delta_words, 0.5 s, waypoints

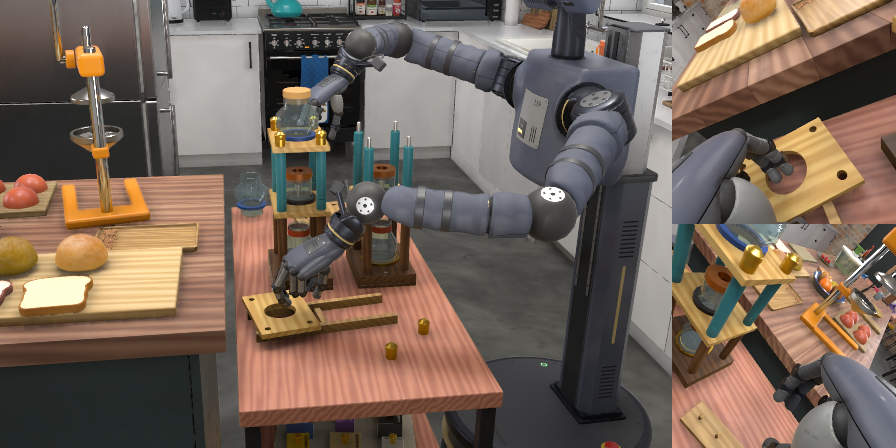R -29 455 1724, -3 100 -2, -85 -4 -53, 35, tips 15 22 124, 24 72 126, 6 72 125, -10 40 66, -21 39 60. L -61 646 1296, -7 98 19, 94 0 33, 43, tips 15 -18 124, 24 -76 125, 6 -76 126, -10 -40 66, -22 -39 60. Base. Camera 699, 0 36 93, 100 0 0

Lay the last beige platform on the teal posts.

R left 30 down 41 away 56 tipaway 2 cw 2 tipright 2 open 1t500500500i500501500m500501500r500500499l500500500 L right 0 tipaway 0 close 1t500500500i500500500m500500499r500500500l500500500 B500500500
